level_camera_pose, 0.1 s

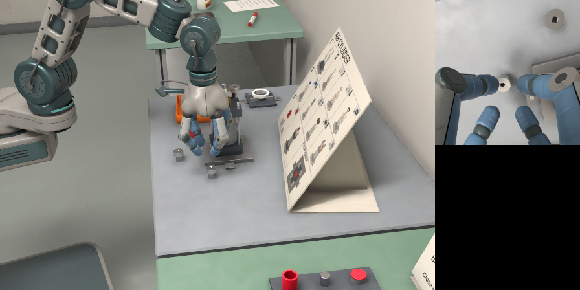R -49 680 1164, 1 100 0, 81 -1 59, 34, tips 0 -27 158, 27 0 158, 0 27 157, -26 0 157. Base. Camera 767, -2 51 86, 100 4 0
R488670541501600500581499559034t500500500i500500500m500500500r500500500 B500500500

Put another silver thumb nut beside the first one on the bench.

R484660546500600500588500547035
